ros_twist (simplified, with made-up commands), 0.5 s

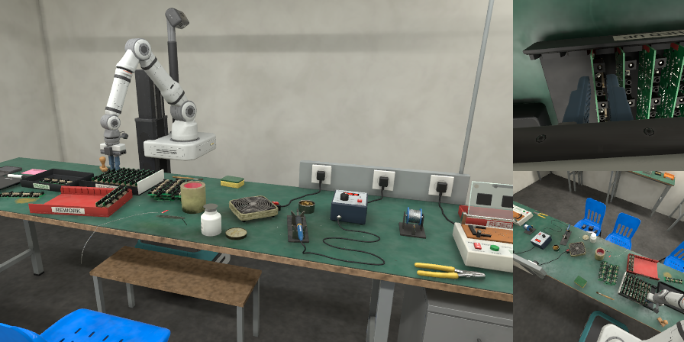R -96 -405 53, -1 -1 -100, 100 3 -1, 17. Base. Camera 1101 -1786 569, -31 90 -30, 95 33 0

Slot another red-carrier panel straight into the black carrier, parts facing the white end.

twist: {linear: {x: 0.015, y: -0.023, z: 0.131}, angular: {x: -0.04, y: -0.05, z: 0.13}}
gripper: {position: 0.020}
cmd_vel: {linear: {x: 0.000, y: 0.000}, angular: {z: 0.000}}
